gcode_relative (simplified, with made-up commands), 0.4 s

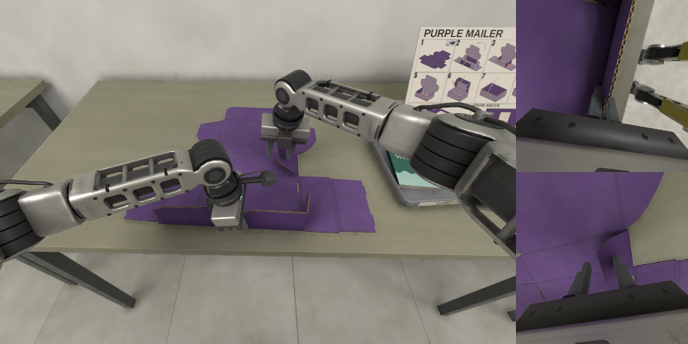R 574 -57 51, 11 7 -99, -6 -100 -7, 40. L 380 35 22, -1 -21 -98, -100 6 -1, 3. Base. Head 0 50. Camera 116 0 515, 65 0 -76, 0 -100 0

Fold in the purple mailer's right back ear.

T1 G91 G1 X-1.4 Y-49.2 Z9.2 A-3.6 B0.7 C-0.6 S22.0
T2 G91 G1 X0.0 Y0.0 Z0.0 A0.0 B0.0 C0.0 S0.0
